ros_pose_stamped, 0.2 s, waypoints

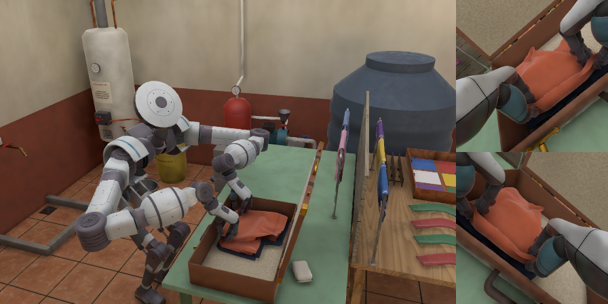R 666 -211 56, -9 -2 -100, 94 32 -9, 4, tips 20 37 153, 30 62 155, 5 61 155. L 637 -27 58, -8 0 -100, -100 -1 8, 1, tips 21 -41 153, 29 -63 155, 6 -63 153. Base. Camera 1340 -1358 1114, -45 78 -44, 87 49 -2
right_pose: {position: {x: 0.6661, y: -0.2109, z: 0.0564}, orientation: {x: -0.582, y: -0.812, z: 0.034, w: 0.028}}
right_gripper: {position: 0.0036}
right_thumb: {thumb_x: 0.0198, thumb_y: 0.0374, thumb_z: 0.1531}
right_index: {index_x: 0.0298, index_y: 0.0620, index_z: 0.1547}
right_middle: {middle_x: 0.0045, middle_y: 0.0608, middle_z: 0.1545}
left_pose: {position: {x: 0.6366, y: -0.0267, z: 0.0583}, orientation: {x: 0.711, y: -0.702, z: -0.028, w: 0.029}}
left_gripper: {position: 0.0015}
left_thumb: {thumb_x: 0.0213, thumb_y: -0.0412, thumb_z: 0.1533}
left_index: {index_x: 0.0287, index_y: -0.0634, index_z: 0.1551}
left_middle: {middle_x: 0.0060, middle_y: -0.0627, middle_z: 0.1534}
base: {forward: 0.0000, left: 0.0000, turn_left: 0.000}

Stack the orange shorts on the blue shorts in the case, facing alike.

right_pose: {position: {x: 0.6661, y: -0.2112, z: 0.0559}, orientation: {x: -0.582, y: -0.812, z: 0.035, w: 0.029}}
right_gripper: {position: 0.0001}
right_thumb: {thumb_x: 0.0243, thumb_y: 0.0664, thumb_z: 0.1441}
right_index: {index_x: 0.0286, index_y: 0.0450, index_z: 0.1472}
right_middle: {middle_x: 0.0065, middle_y: 0.0542, middle_z: 0.1503}
left_pose: {position: {x: 0.6362, y: -0.0266, z: 0.0575}, orientation: {x: 0.711, y: -0.702, z: -0.028, w: 0.029}}
left_gripper: {position: 0.0000}
left_thumb: {thumb_x: 0.0243, thumb_y: -0.0697, thumb_z: 0.1433}
left_index: {index_x: 0.0287, index_y: -0.0450, index_z: 0.1470}
left_middle: {middle_x: 0.0063, middle_y: -0.0577, middle_z: 0.1503}
